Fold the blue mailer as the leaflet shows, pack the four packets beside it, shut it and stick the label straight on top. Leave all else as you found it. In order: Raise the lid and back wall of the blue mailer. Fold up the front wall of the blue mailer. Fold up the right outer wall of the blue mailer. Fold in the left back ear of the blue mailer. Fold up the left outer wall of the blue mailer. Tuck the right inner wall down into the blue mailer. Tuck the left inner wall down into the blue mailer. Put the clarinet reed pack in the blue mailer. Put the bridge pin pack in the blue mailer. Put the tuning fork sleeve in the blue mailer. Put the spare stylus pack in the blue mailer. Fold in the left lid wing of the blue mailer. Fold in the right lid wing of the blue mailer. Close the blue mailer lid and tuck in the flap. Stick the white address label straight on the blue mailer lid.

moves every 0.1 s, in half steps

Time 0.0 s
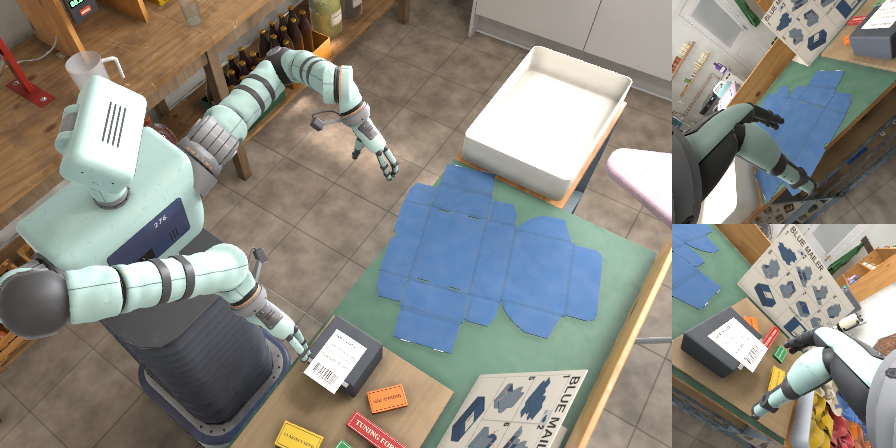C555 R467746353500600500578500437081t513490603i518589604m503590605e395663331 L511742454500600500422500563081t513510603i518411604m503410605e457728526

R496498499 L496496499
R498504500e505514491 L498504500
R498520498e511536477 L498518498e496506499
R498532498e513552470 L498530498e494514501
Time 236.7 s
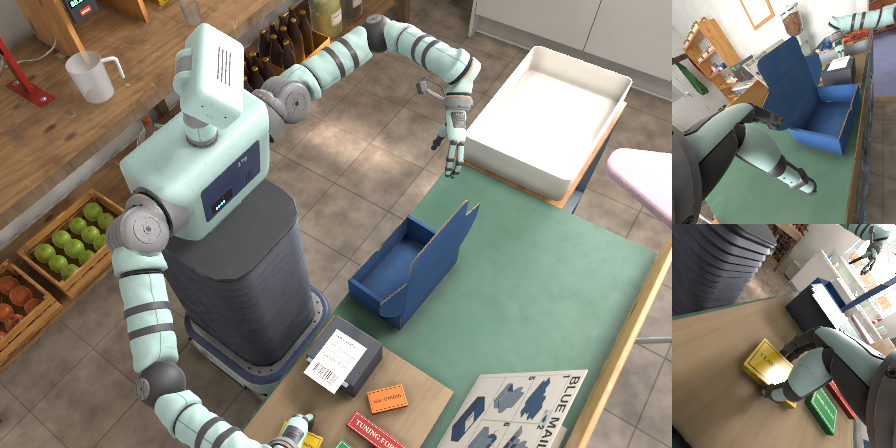C555 R469790318501600502542498591044t513510605i517567605m503567605e405760338 L551748461470593478475514596081t513510603i518411604m504411605e517725551

hold
R498486502
R498474502
R498468500
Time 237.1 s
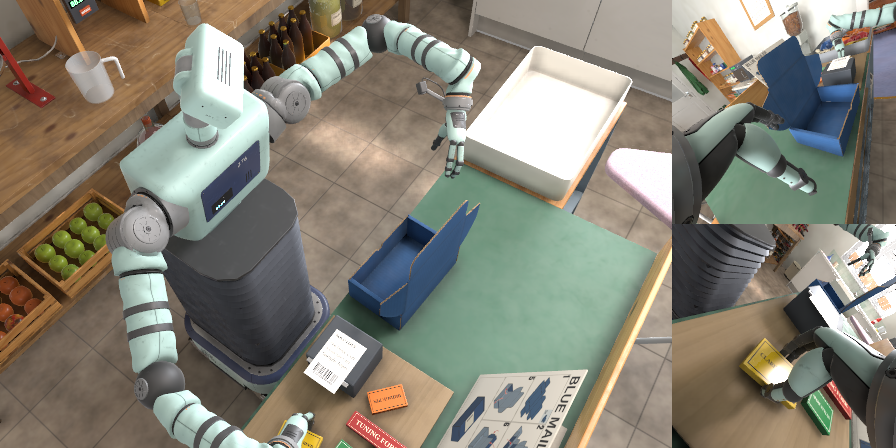C555 R469787318501600502542498591044t513510604i517567605m503567605e405759337 L551748461470593478475514596081t513510603i518411604m504411605e517725551

R498462500
R498434502
R499404506500502500500
R506402525500514500500
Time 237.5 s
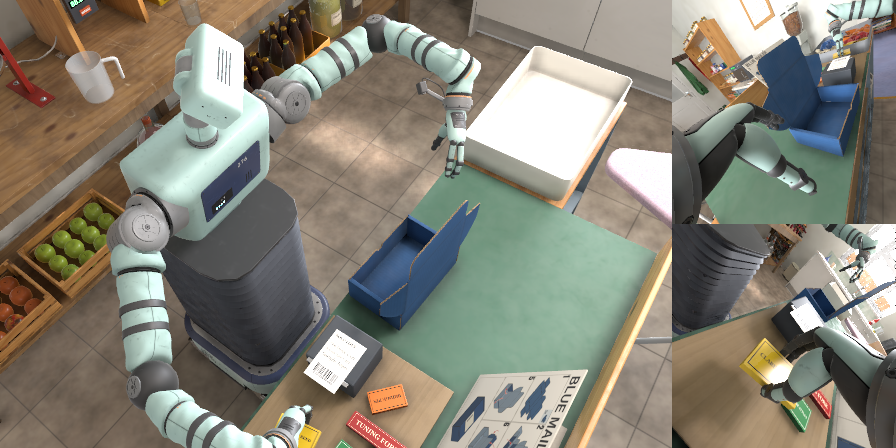C555 R469773318501600501542498591044t513510604i517567605m503567605e404750334 L551748461470593478475514596081t513510603i518411604m504411605e517725551

R511418546500528500500t500522497m501493499
R514448557500534500500
R517474561502538498500
R517490561502538498500e485530506
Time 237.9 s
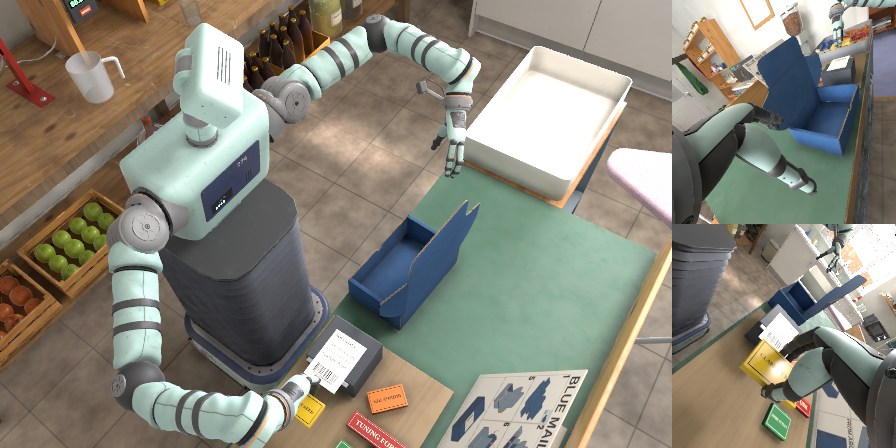C555 R473761330501600500563499577044t512510605i517567605m504567605e399749333 L551748462470593478475514596081t513510603i518411604m504411605e517726551

R517496561502536498500e491532507
R517498561502538498500
R517498561502538498500
R517498561500536498500
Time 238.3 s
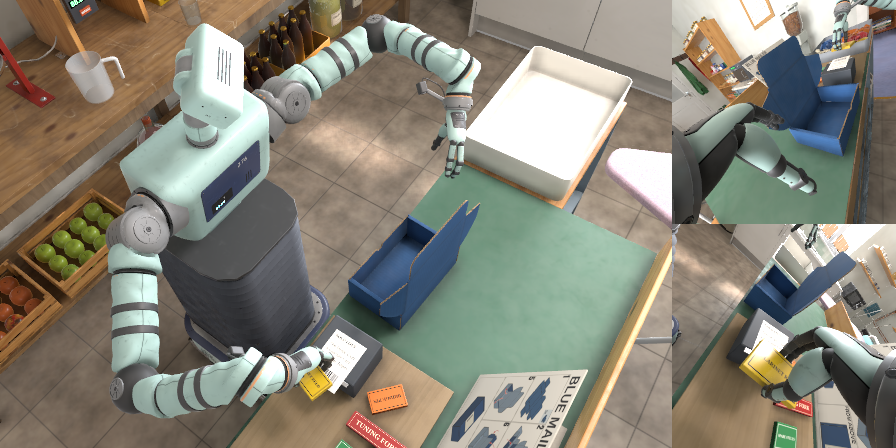C555 R477761343501600501583499556044t512510605i517567605m504567606e396754334 L551748461470593478475514596081t513510603i518411604m504411605e517726551

R517498561500536500500
R517498561502538500500e510506503
R517498561502538498500
R517498561500536498500
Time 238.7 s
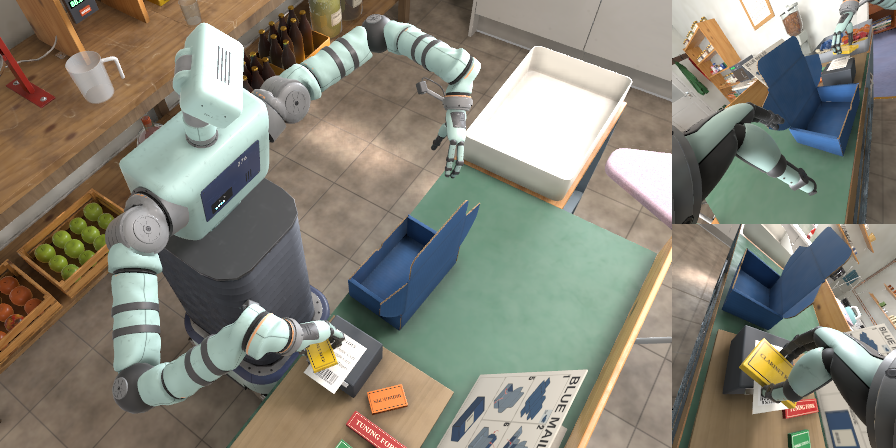C555 R481761357501600500595499530044t512510605i517567605m504567606e397754334 L551748461470593478475514596081t513510603i518411604m504411605e517725551

R517498561500536498500
R517496559500536498500
R517496559502536500500e546484505
R515496561502538500500e554480506
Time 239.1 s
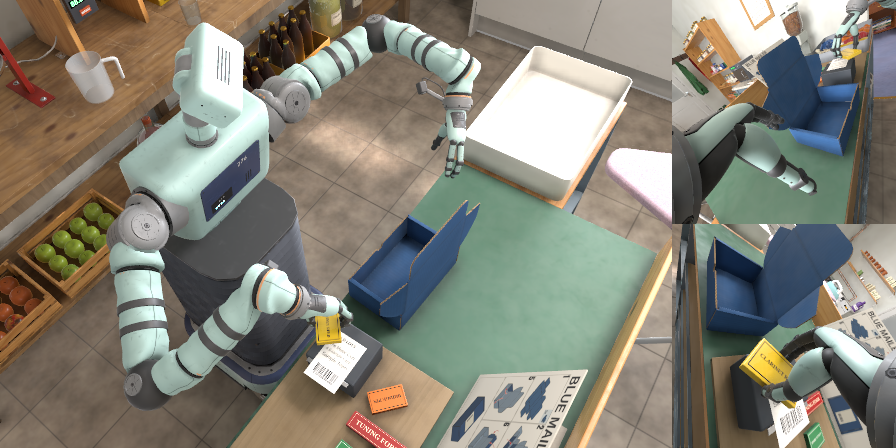C555 R486761370501600500600499502044t512510605i517567605m504567606e405750334 L551748461470593478475514596081t513510603i518411604m504411605e517725551

R519498564500538498500e563474510
R539498566500534498500e586470523
R560496572502532500500e604468538
R572496575502532500500e611468553
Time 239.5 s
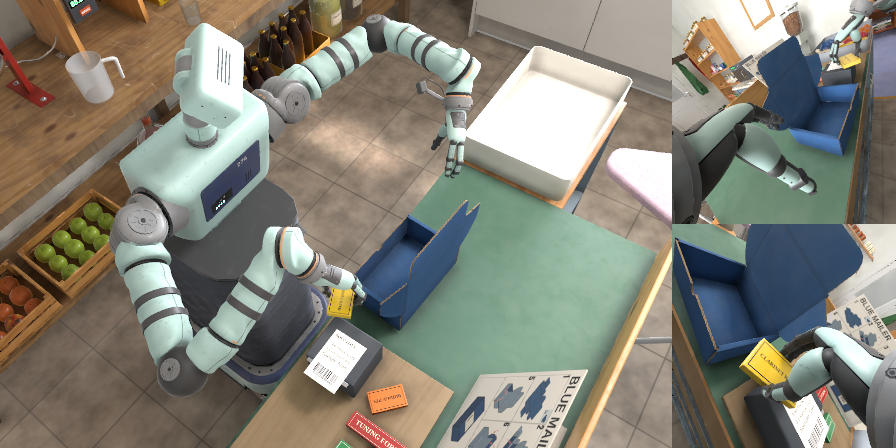C555 R495762385501600499597499475044t512510605i517567605m504567606e423743339 L551748461470593479475514596081t513510603i518411604m504411605e517725551

R577498576500532498500e610470565
R577498576500530498500e604470576
R577500576500530498500t502522496i500486498m500492498e594470585
R576504572500528498500e582480589
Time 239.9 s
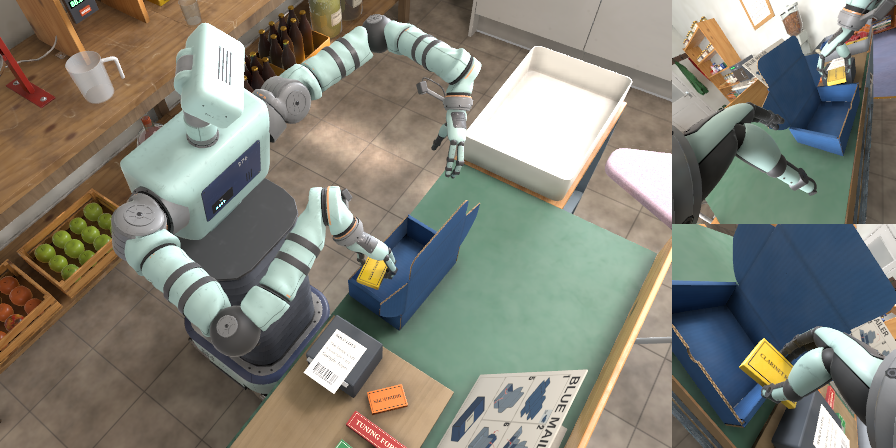C555 R513762402501600499588499453044t512510605i518567605m504567605e446735356 L551748462470593479475514596081t513510603i518411604m504411605e517725551

R571516563500524498500
R559548541502514498500
R544580519
R524600502
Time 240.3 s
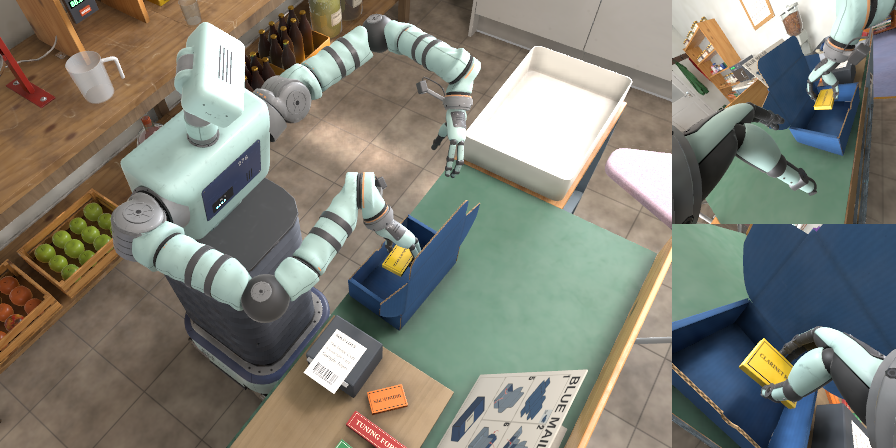C555 R527773412500600499582499443044t512510605i518566605m504567605e456739370 L551748462470593478475514596081t513510603i518411604m504411605e517725551

R507604495
R499582496
R496554499
R496526499
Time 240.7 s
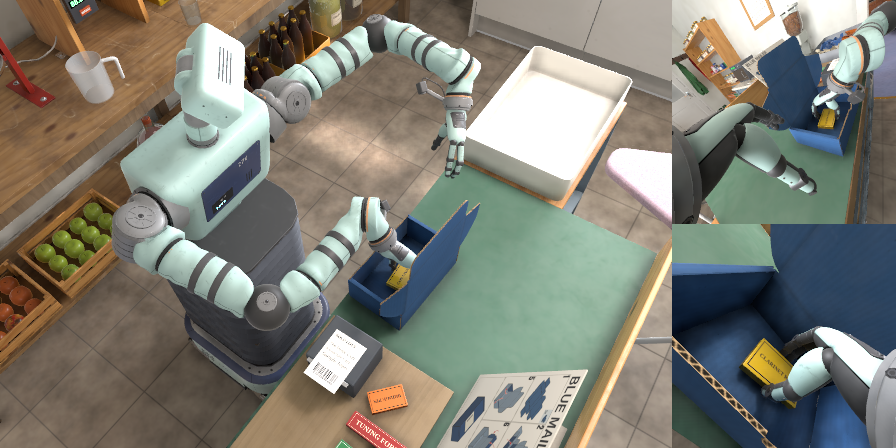C555 R528791412501600499582499443044t512510605i518566605m504567605e455750372 L551748461470593478475514596081t513510603i518411604m504411605e517725551

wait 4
Rt502517498i500490499m500494499
Rt501506500i500496500m500498500
Rt500499500i500501500m500501500
Rt500499500i500501500m500501500
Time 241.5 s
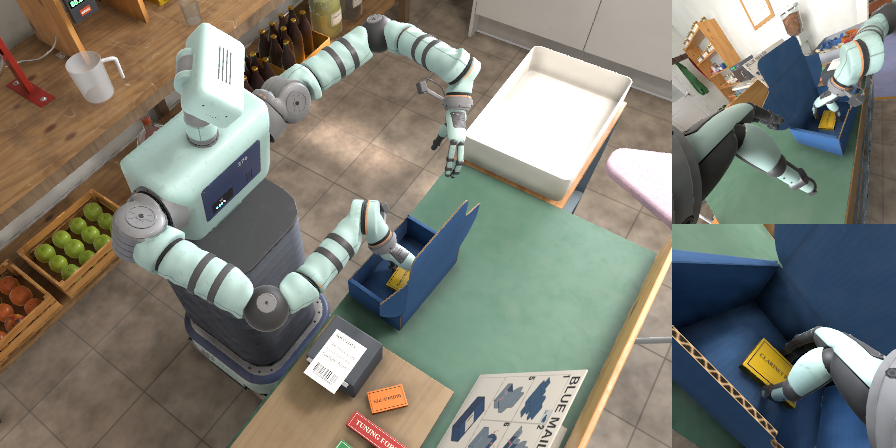C555 R528792411501600499582499443047t513508605i518568606m504569606e454751372 L551748462470593478475514596081t513510603i518411604m504411605e517725551

Rt500499500i500502500m500502500
Rt500498500i500502500m500502500
Rt500495500i500506500m500505500
Rt500493500i500507500m500507500
Rt500495500
Rt500498500
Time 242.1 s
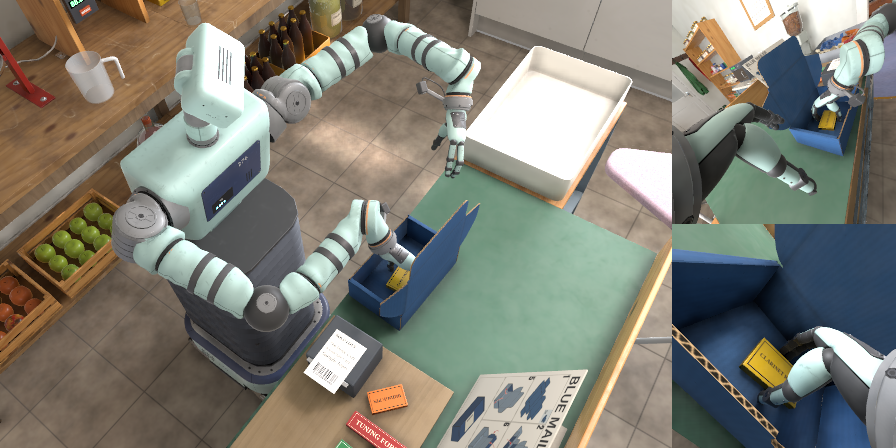C555 R528792411501600499582499443061t513502605i518575606m503576606e454751372 L551748462470593478475514596081t513510603i518411604m504411605e517725551

hold
hold
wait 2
R496472499t500498500i500503500m500502500
R496446499
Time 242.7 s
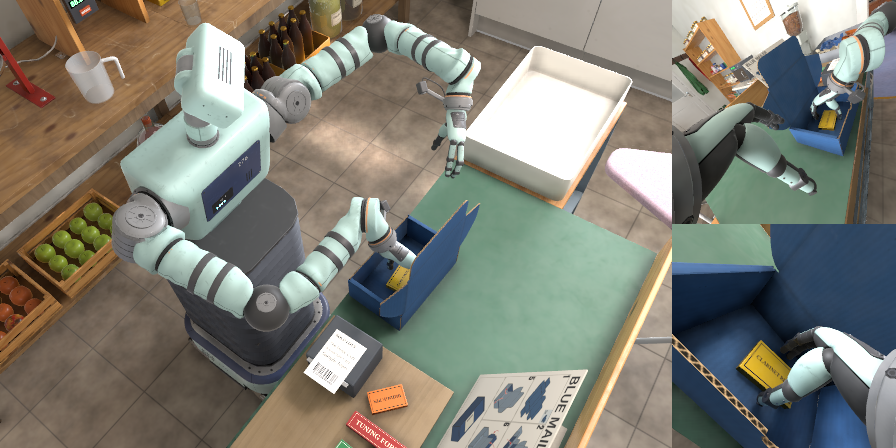C555 R528788411501600499582499443064t513501605i518578606m503577606e455750371 L551748462470593478475514596081t513510603i518411604m504411605e517725551

R496430501
R493424503
R491420503
R486422502
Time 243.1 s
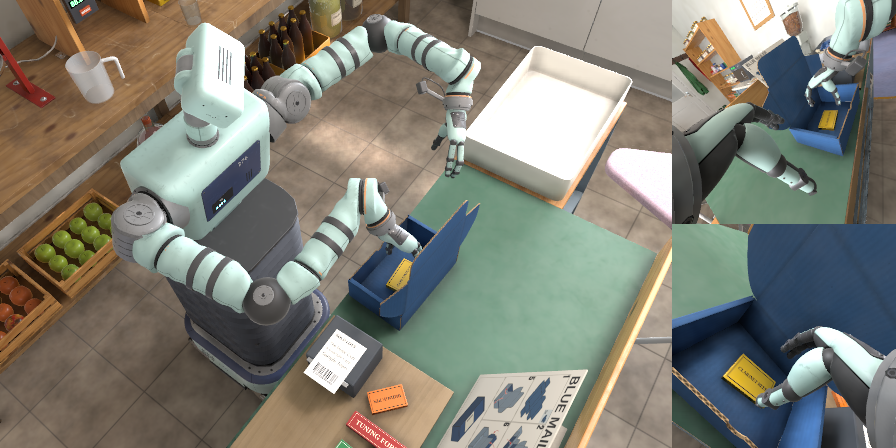C555 R527772412501600499582498444066t513500605i518579606m503578606e456741371 L551748462470593478475514596081t513510603i518411604m504411605e517725551

R470428498
R453438487500502500500
R437462462500508500500
R426486438500514502500
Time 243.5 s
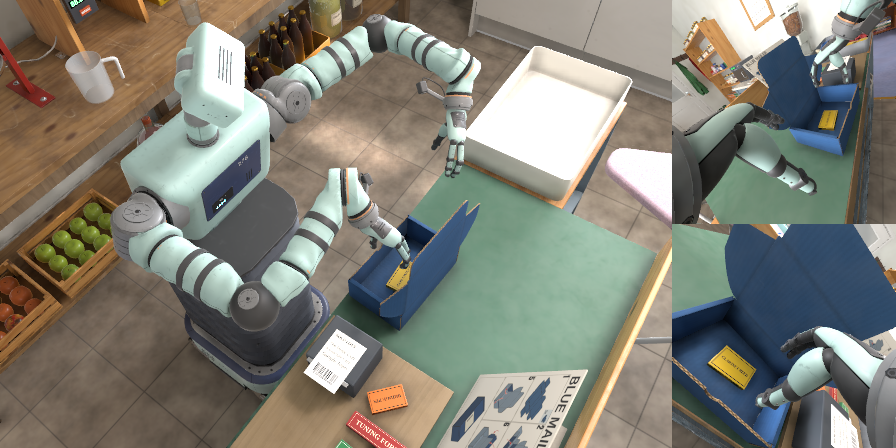C555 R516762406502600499580498440066t513500605i518579606m503578606e452732363 L551748462470593478475514596081t513510603i518411604m504411605e517725551

R424496428500516502500
R422496426500516502500
R422498426500516502500e434484440
R424498428500518502500e433490445
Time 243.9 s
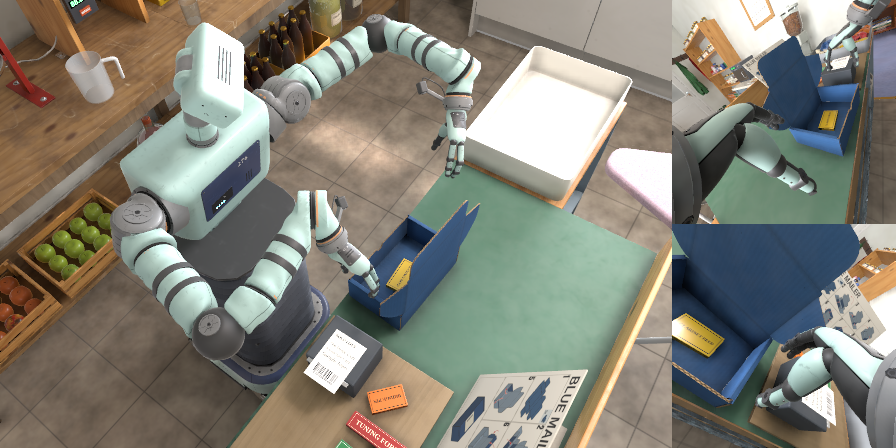C555 R500761390503600499572497431066t513500605i518579606m503578606e439727348 L551748461470593478475514596081t513510603i518411604m504411605e517725551

R424496428500518502500e427484449
R430498427499518504500e428488455
R475498425499524504500
R525500425500528502500
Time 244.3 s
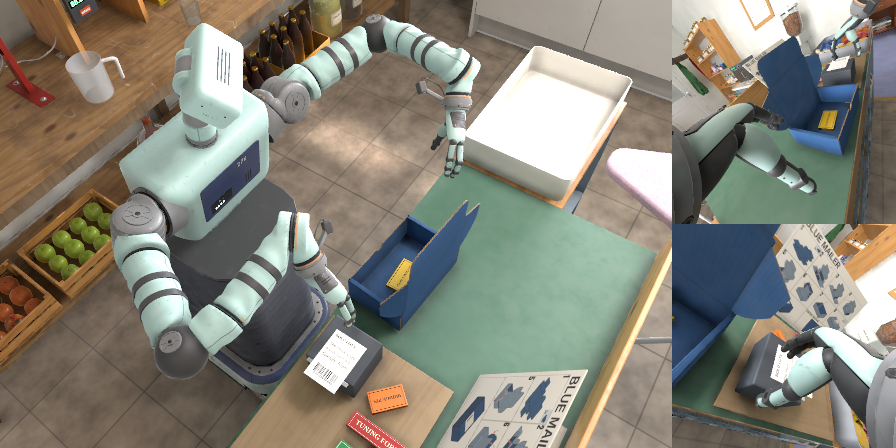C555 R491761374501600499560498420066t513500605i518579606m503578606e425725339 L551748461470593478475514596081t513510603i518411604m504411605e517726551

R556500425500530502500
R566498425500532500500e530516517
R570498426498532500500e539518522
R566500425498532498500e544516527
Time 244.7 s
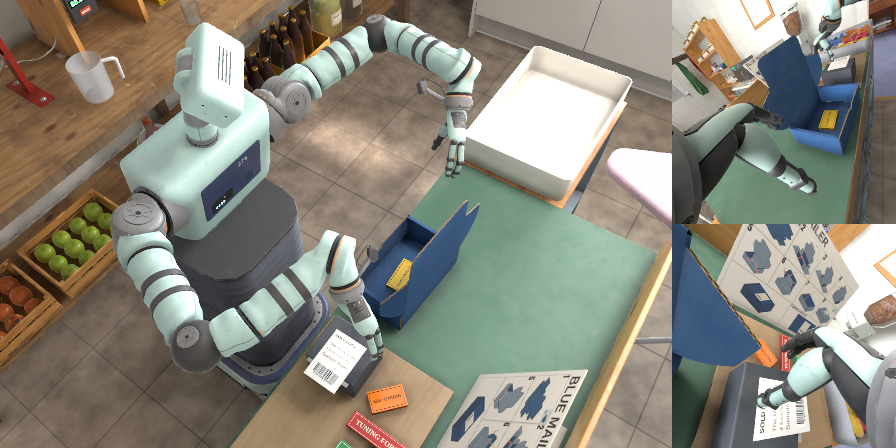C555 R506761358499600499540499408066t513500605i518579606m503578606e430726342 L551748462470593478475514596081t513510603i518411604m504411605e517725551

R560508426498530498500e542520529
R551516427498526498500
R527544431496520497500
R501564439496512497500
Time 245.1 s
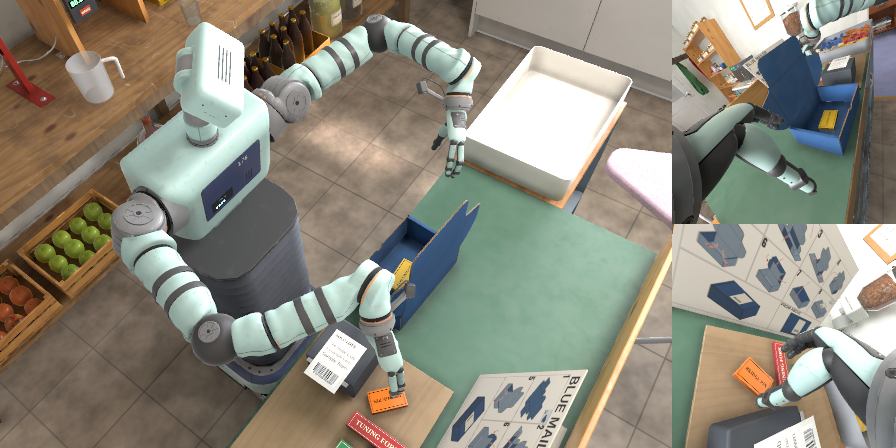C555 R515768342499600499523499403066t513500605i518579606m503578606e437731347 L551748462470593478475514596081t513510603i518411604m504411605e517725551

R494544461
R494514485
hold
hold
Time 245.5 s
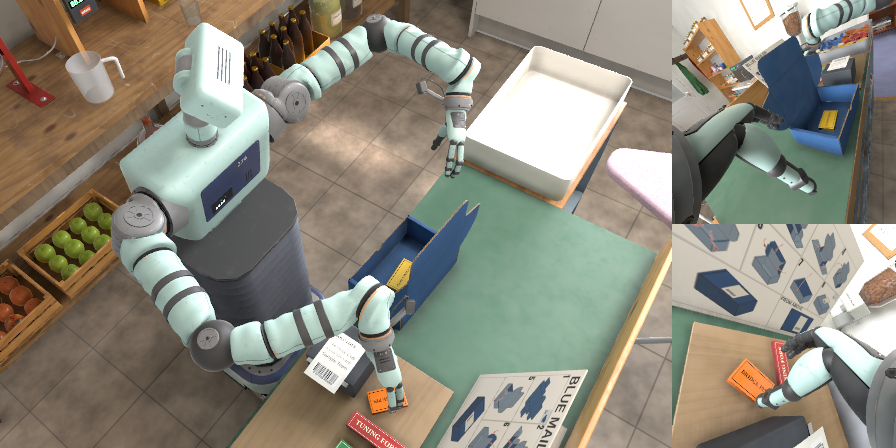C555 R515772339500600498522498402066t513500605i518579606m503578606e436735346 L551748462470593478475514596081t513510603i518411604m504411605e517725551

hold
hold
R496534501
R494568501
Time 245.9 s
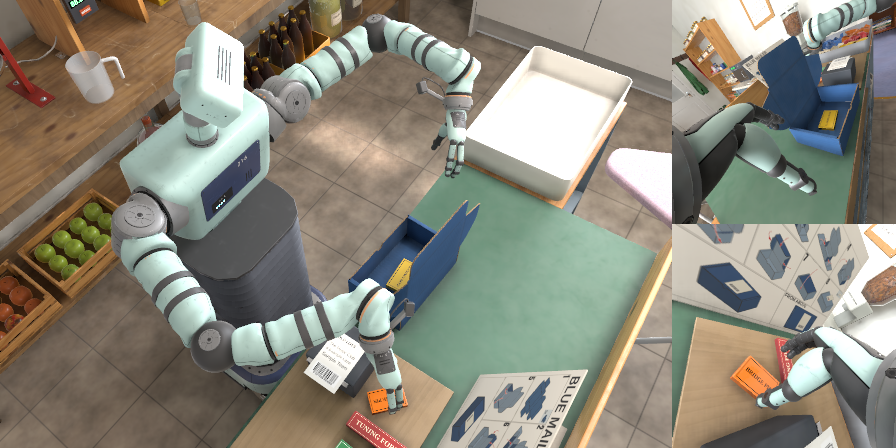C555 R515778339500600498522498402066t513500605i518579606m503578606e436737346 L551748462470593478475514596081t513510603i518411604m504411605e517725551

R494562499
R496542499
R498532502
R496530501
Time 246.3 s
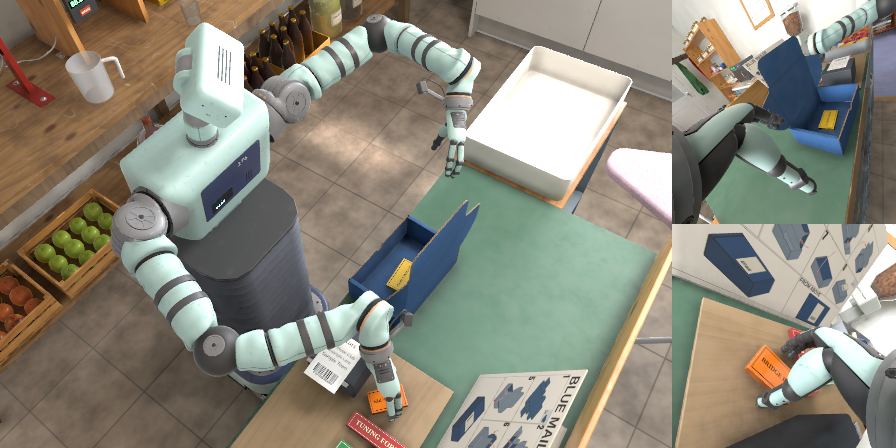C555 R515788339500600498522498402066t513500605i518579606m503578606e435743347 L551748462470593478475514596081t513510603i518411604m504411605e517725551

R496518499
hold
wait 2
Rt500503500i500496500m500495500
Rt500509500i500490500m500489500
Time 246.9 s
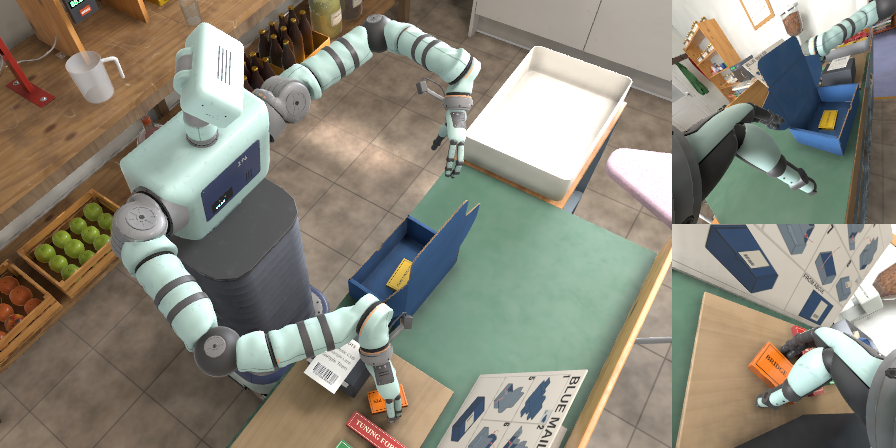C555 R515790339500600498522498402065t513500605i518578606m503578606e435744347 L551748462470593478475514596081t513510603i518411604m504411605e517725551

Rt500510500i500489500m500488500
Rt500509500i500490500m500488500
Rt500508500i500489500m500489500
Rt500509500i500493500m500494500
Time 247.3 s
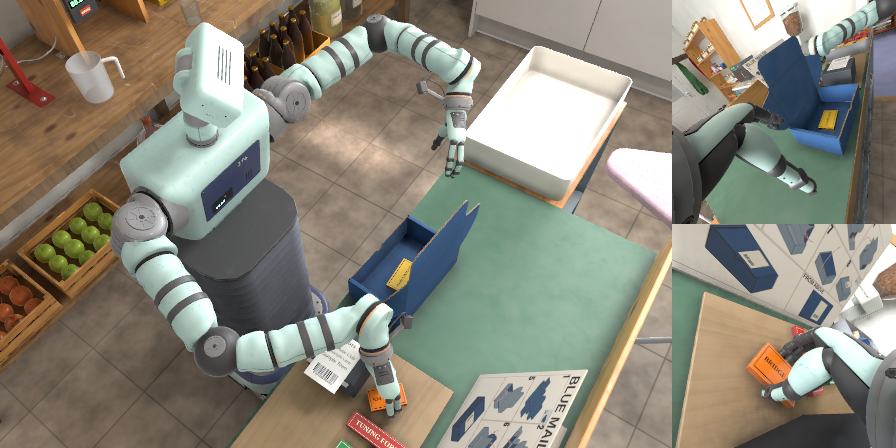C555 R515790339500600498522498402042t513510605i518565606m503564606e435744347 L551748461470593478475514596081t513510603i518411604m504411605e517725551

Rt500497499i500499499m500498499
Rt500506499i499496499m500497498
Rt501514498i499491498m500495498
Rt501522497i499488498m500493498
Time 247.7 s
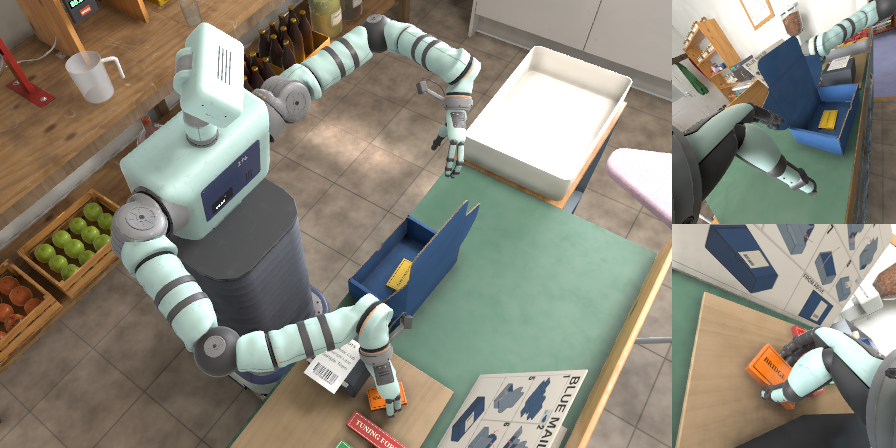C555 R515790339500600498522498402041t513509605i518563605m503562605e435744347 L551748462470593478475514596081t513510603i518411604m504411605e517725551

hold
Rt501522496i500486497m500491498
hold
hold
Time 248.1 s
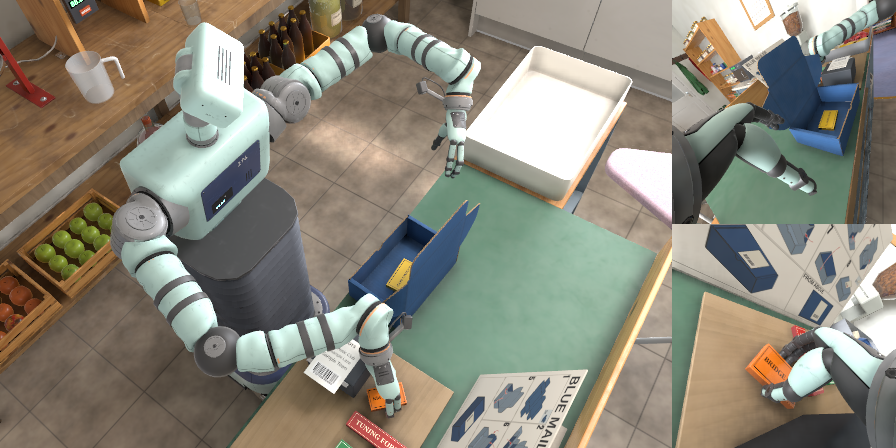C555 R515790339500600498522498402039t513511605i518562605m503562605e435744347 L551748462470593478475514596081t513510603i518411604m504411605e517725551

R496484501
R496472501
R498468500
R498462500
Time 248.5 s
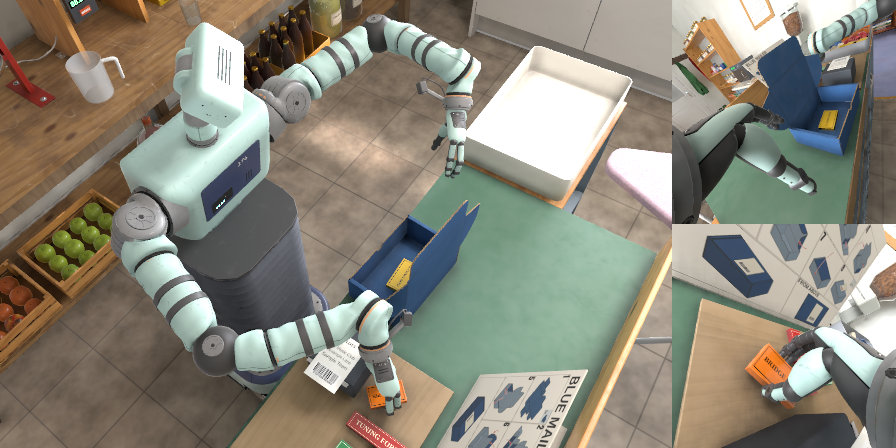C555 R515786339500600498522498402039t513510605i518562605m503562605e435742347 L551748461470593478475514596081t513510603i518411604m504411605e517725551

R498434502
R495402505
R483396520500492500500
R469408542500482500500
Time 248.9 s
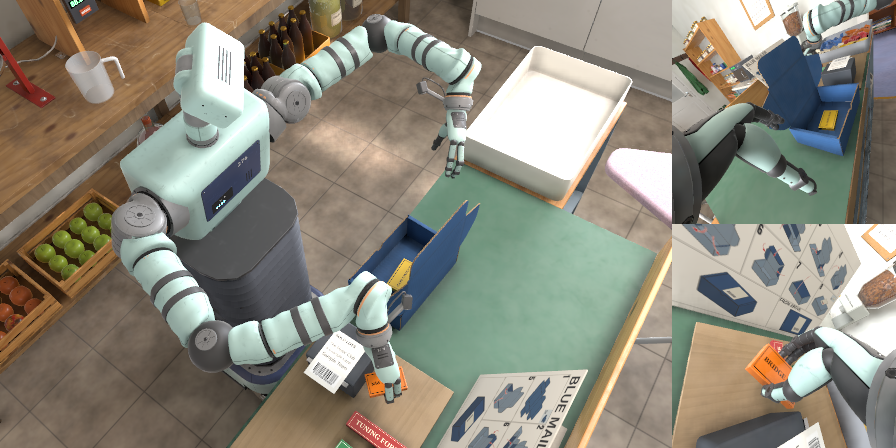C555 R514768341501600498524498403039t513510605i518562605m503562605e435733345 L551748461470593478475514596081t513510603i518411604m504411605e517725551

R454444564500474500500
R443480582502466500500
R438498590502462502500
R438500592502462502500
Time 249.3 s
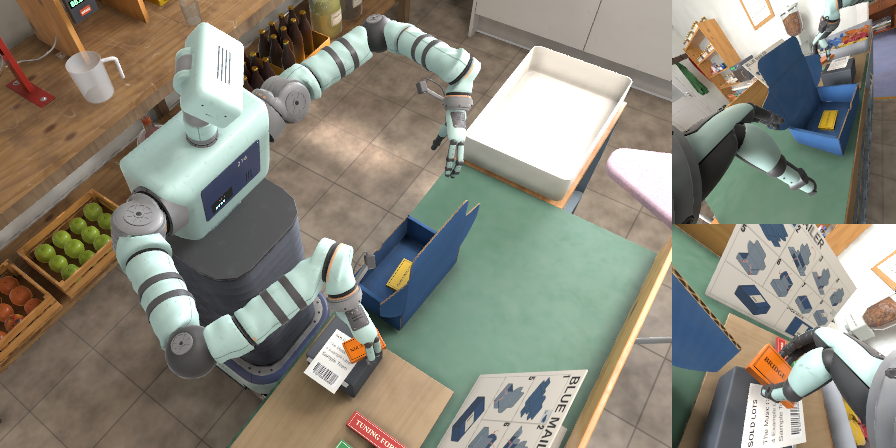C555 R503761358502600498547497412039t513510605i518562605m503562605e427729340 L551748462470593478475514596081t513510603i518411604m504411605e517725551

R438500592502464502500
R444500591502464502500
R472500589502468502500e519506509
R508500584502474502500e547510525
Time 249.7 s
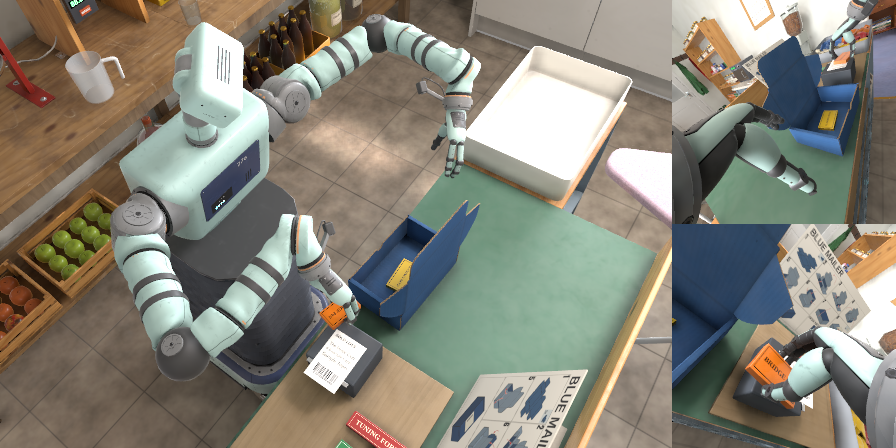C555 R493761378502600498569497427039t513510605i518562605m503562605e426727340 L551748462470593478475514596081t513510603i518411604m504411605e517726551

R544500582502480502500e568512543
R567500579502486502500e580516557
R575500580502486500500
R577498578502486498500
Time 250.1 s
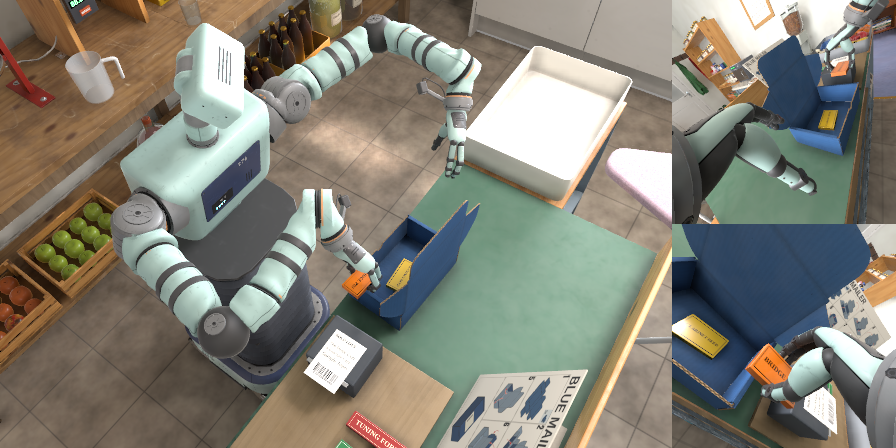C555 R506762395500600498578499437039t513510605i518562605m503562605e443729352 L551748462470593478475514596081t513510603i518411604m504411605e517726550

R577498576500486498500
R574504574500486498500e557530577
R567534553
R556570529
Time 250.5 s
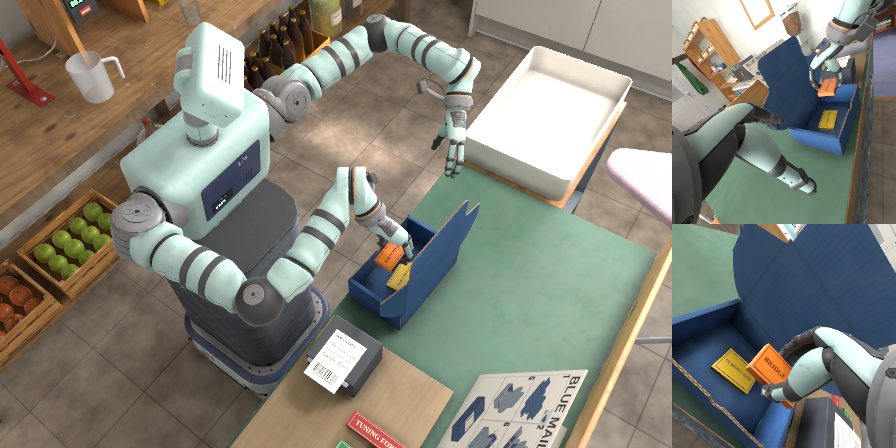C555 R523765410500600499583500444039t513510605i518562605m503562605e455734368 L551748462470593478475514596081t513510603i518411604m504411605e517725551

R533594509501498496500
R513600496
R501582494
R496554497
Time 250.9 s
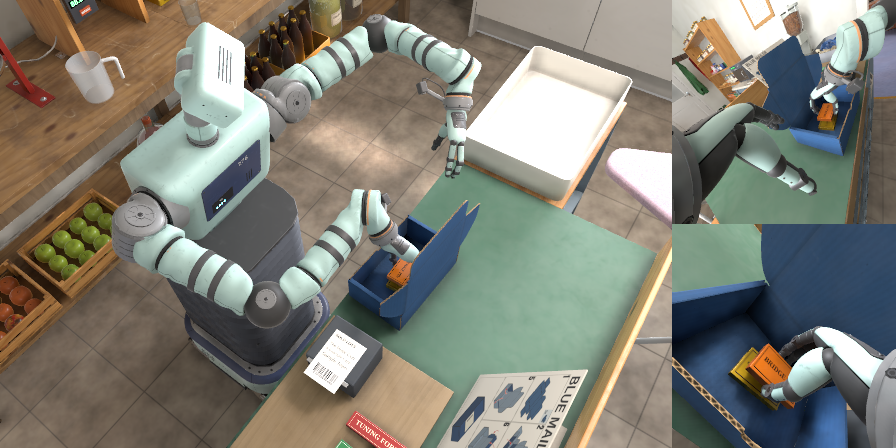C555 R528785411500600499583499444039t513510605i518562605m503562605e455747372 L551748461470593478475514596081t513510603i518411604m504411605e517725551

R496524499
hold
R496498499
R496498499
hold
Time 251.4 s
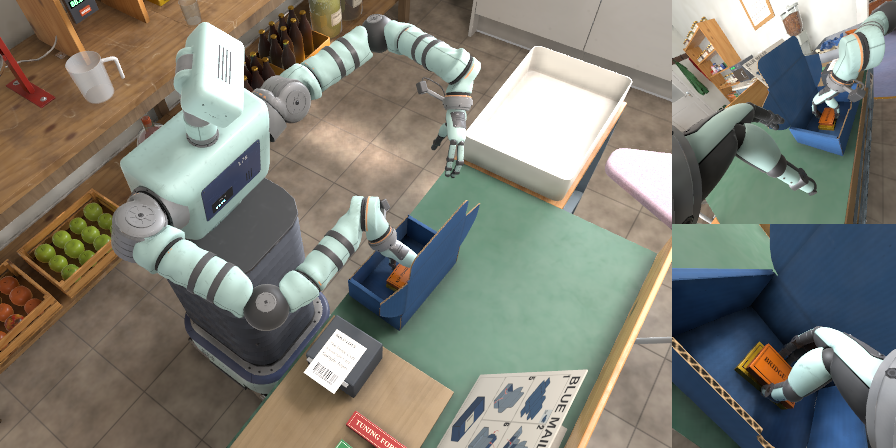C555 R528789411501600499583498444039t513510605i518562605m503562605e455749372 L551748462470593478475514596081t513510603i518411604m504411605e517725551

hold
Rt500511499i500493499m500495499
Rt500501500i500499500m500499500
Rt500499500i500501500m500501500
Rt500499500i500502500m500502500
Rt500499500i500502500m500503500
Rt500498500i500503500m500503500
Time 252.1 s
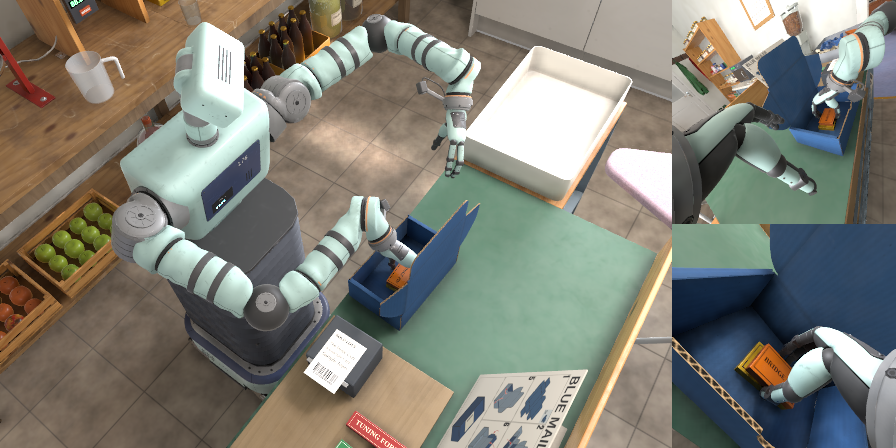C555 R528789411501600499583498444044t513508605i518565605m503564606e455749372 L551748462470593478475514596081t513510603i518411604m504411605e517725551

Rt500493500i500510500m500510500
Rt500494500
Rt500498500
Rt500501500
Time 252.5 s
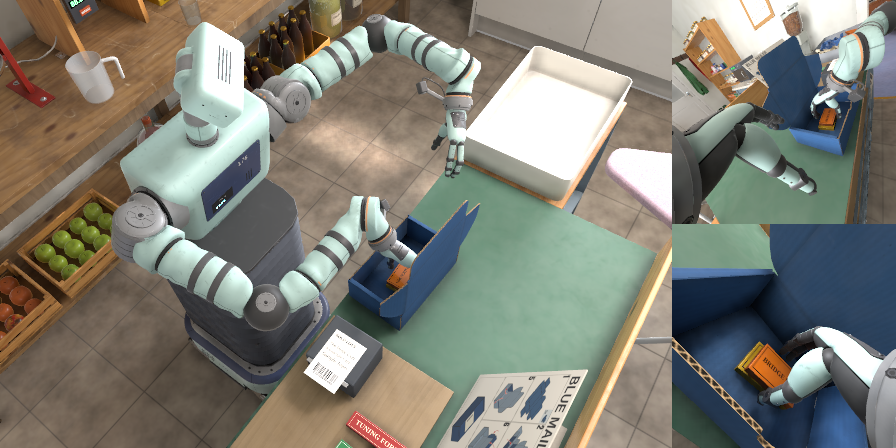C555 R528789411501600499583498444059t513502605i518574605m503574606e455749372 L551748462470593478475514596081t513510603i518411604m504411605e517725551

hold
hold
Rt500501500
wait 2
R498472500t500501500i499499500m501499500
R496444499t500507500i499495500m501497499
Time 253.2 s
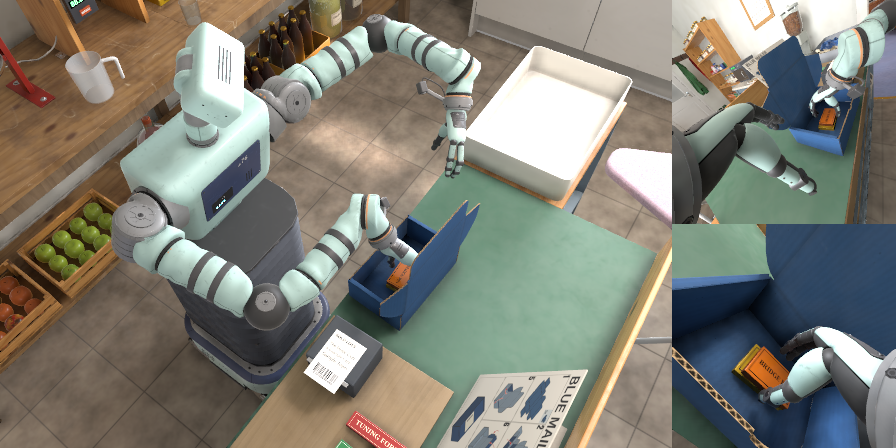C555 R528785411501600499583498444057t513504605i518574605m503574606e455748371 L551748462470593478475514596081t513510603i518411604m504411605e517725551

R493420503t500502500i500499500m500499500
R489406504t500499500
R470404499t500497500m500501500
R447416488500498500500
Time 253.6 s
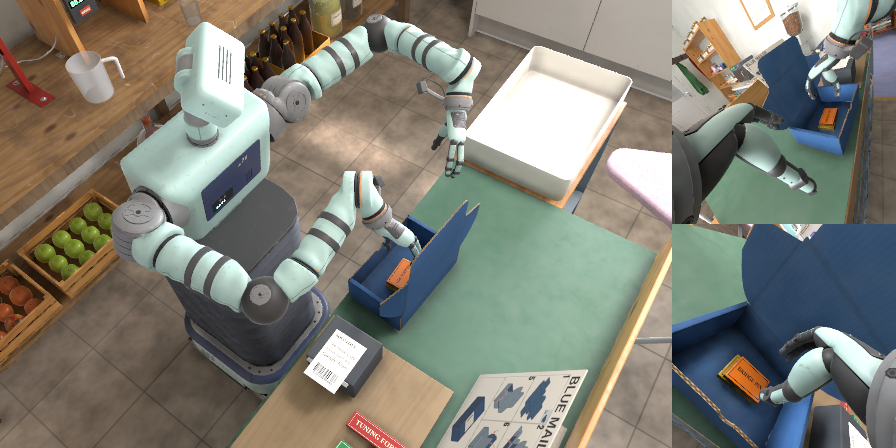C555 R524766411502600499583498445055t513505605i518573605m503573605e456738369 L551748462470593478475514596081t513510603i518411604m504411605e517725551

R431450459498486500500
R423482434496472499500
R421496423494466499500
R421498423494466501500e413538422
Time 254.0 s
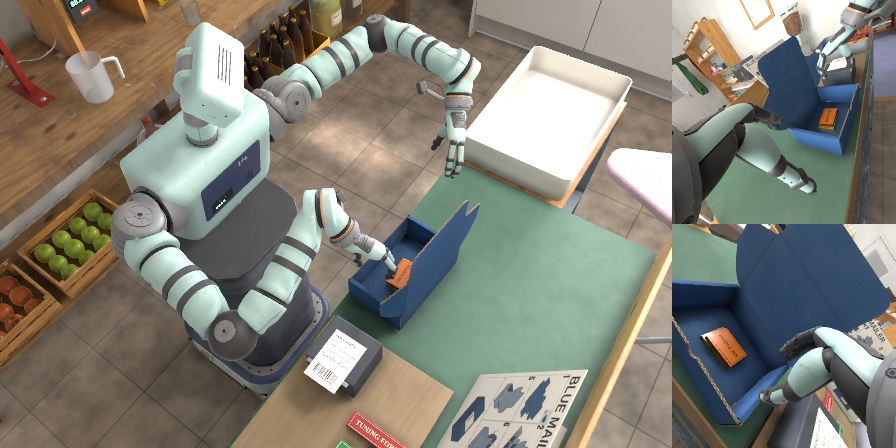C555 R508762397504600496593494463056t513505605i518573605m504573605e442738352 L551748461470593478475514596081t513510603i518411604m504411605e517725551

R420498425494466501500e405542431
R420498425494466501500e396540438
R420498425494466501500e389534447
R428498425494466499500e387532461
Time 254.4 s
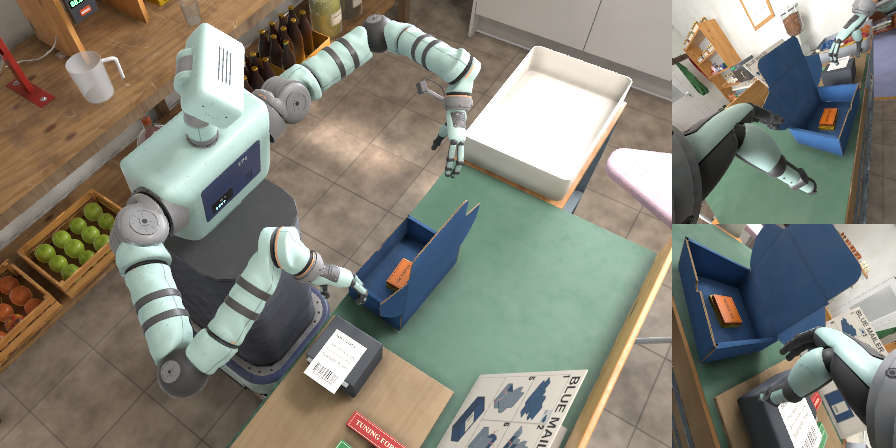C555 R491761381507600493599493489056t513505605i518573605m504573605e419746338 L551748462470593478475514596081t513510603i518411604m504411605e517726551

R466498428494466499500e418534480
R506500434494466499500
R526502437492466499500
R530500438492466499500
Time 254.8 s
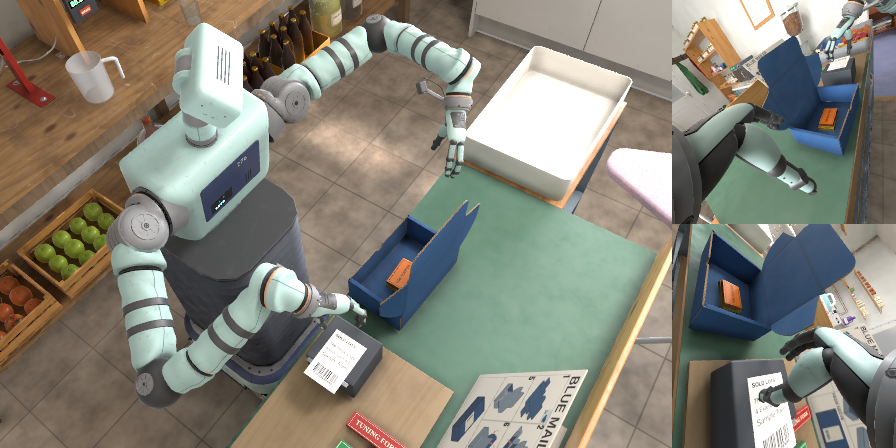C555 R493761366510599490598492516056t513505605i518573605m504573605e407753336 L551748461470593478475514596081t513510603i518411604m504411605e517726551

R527498439494466499500
R525496439494464497500
R523496439492464497500
R525498439492466497500e527508510
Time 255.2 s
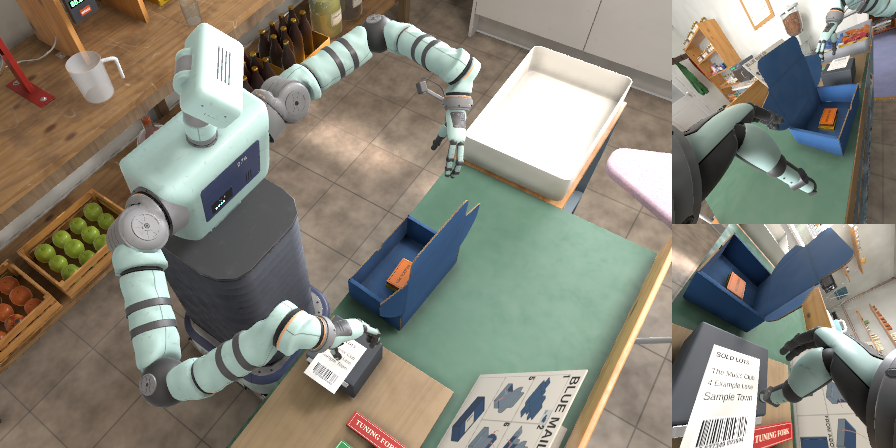C555 R499761352514598489590492542056t513505605i518573605m504573605e409754337 L551748461470593478475514596081t513510603i518411604m504411605e517725551

R527498439492466497500e534504513
R528498437492466497500
R526496437492466497500
R525498439492466497500
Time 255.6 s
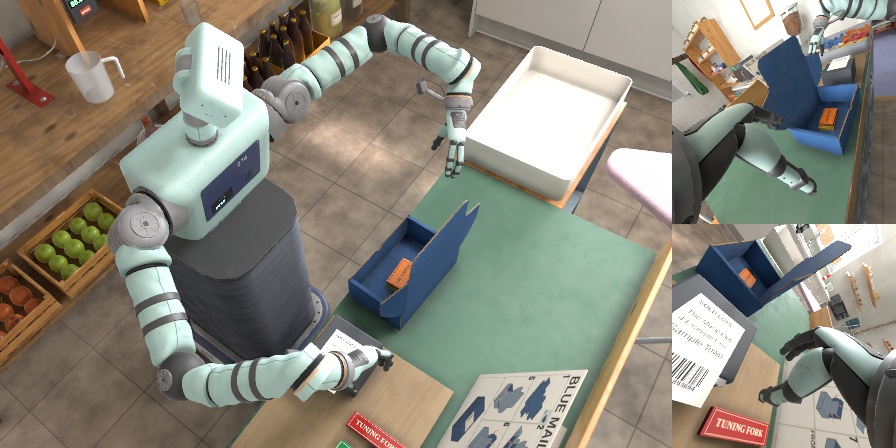C555 R506761338518598490576493565056t513505605i518573605m504573605e417753339 L551748461470593478475514596081t513510603i518411604m504411605e517725551

R521506439492468497500
R514518435492472497500
R502542432492478497500
R492558434494484499500
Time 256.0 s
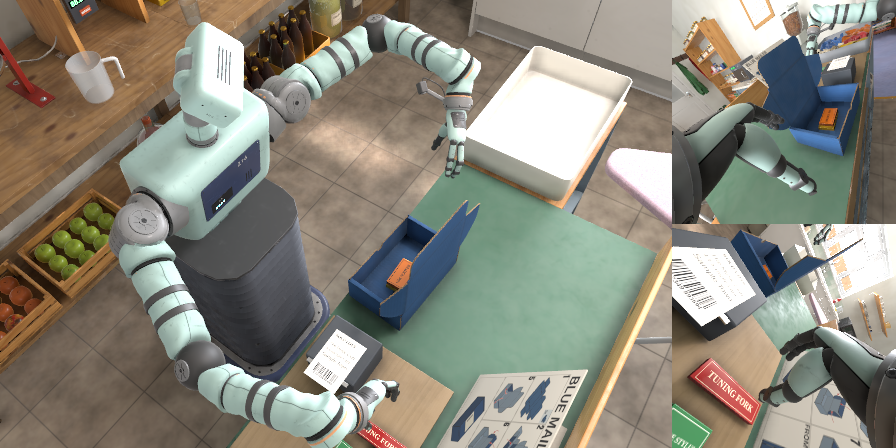C555 R509769324522597491561494579056t513505605i518573605m504573605e426748342 L551748461470593478475514596081t513510603i518411604m504411605e517725551

R488538458
R492510487
R496498499
R498498502498500500500
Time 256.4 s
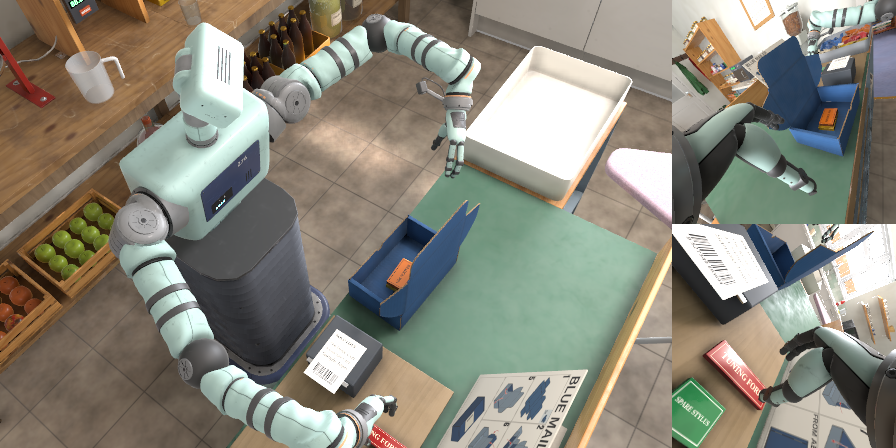C555 R508772320522597490559495580056t513505605i518573605m504573605e428747343 L551748461470593478475514596081t513510603i518411604m504411605e517725551

hold
hold
R494532499
R494566499
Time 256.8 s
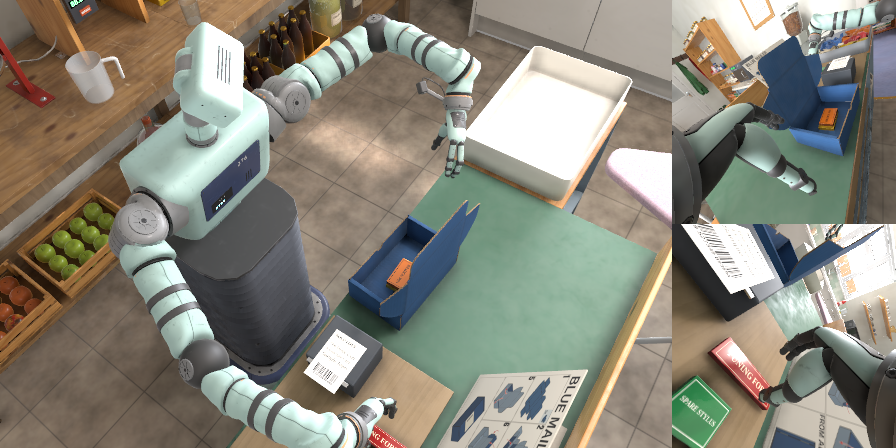C555 R508778320522597490559495581056t513505605i518573605m504573605e428749343 L551748462470593478475514596081t513510603i518411604m504411605e517725551

R496562499
R496542501
R496532501
R496530501
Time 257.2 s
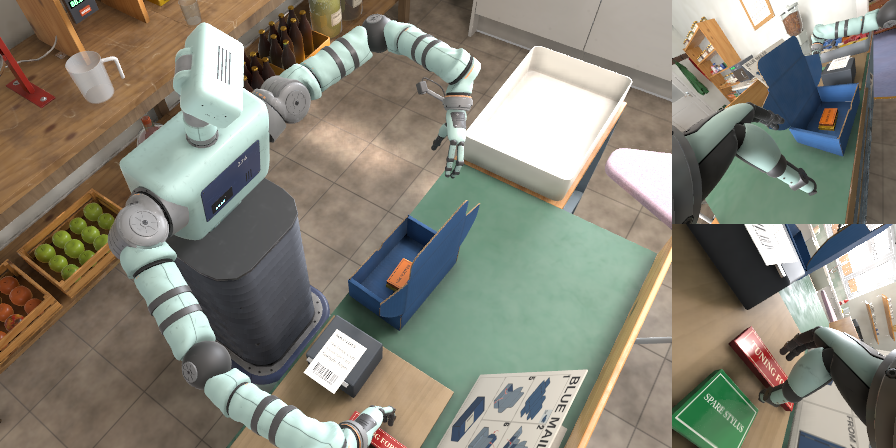C555 R508788320522597490559495581056t513505605i518573605m504573605e427754345 L551748461470593478475514596081t513510603i518411604m504411605e517725551

R498516502
hold
R496498501
hold
Rt500502500i500498500m500497500
Rt500508500i500492500m500492500
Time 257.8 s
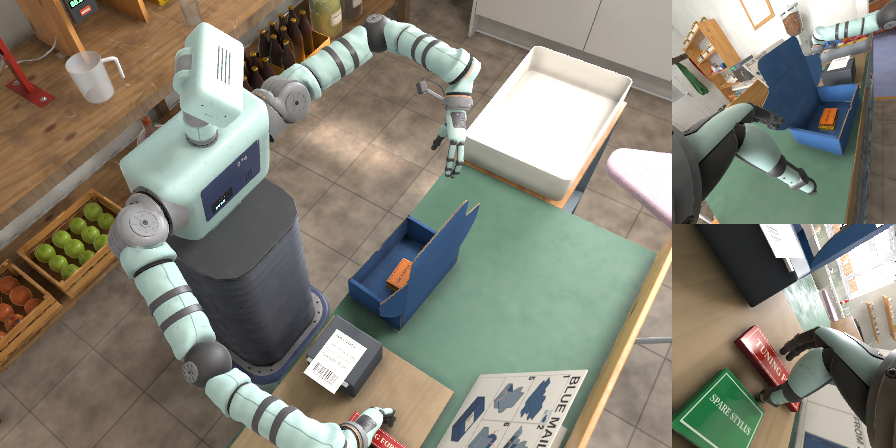C555 R508790320522597490559495581055t512505605i518573605m504573605e427755345 L551748461470593478475514596081t513510603i518411604m504411605e517725551

Rt500511500i500488500m500488500
Rt501511500i500488500m500488500
Rt501510500i500488500m500488500
Rt501511500i500494500
